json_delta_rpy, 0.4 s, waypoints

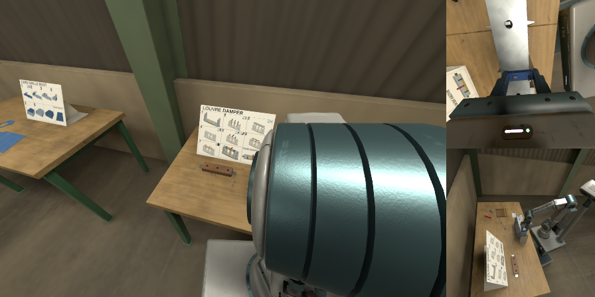R 329 -39 176, 0 -1 -100, -98 22 0, 46. Base. Camera 6 153 679, 72 3 -69, 4 -100 0

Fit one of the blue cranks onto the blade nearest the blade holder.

{"arm": {"position": {"x": -0.1, "y": 0.1, "z": -1.4}, "rotation": {"roll": 0.0, "pitch": 0.0, "yaw": -0.1}, "grip": 0.58}}
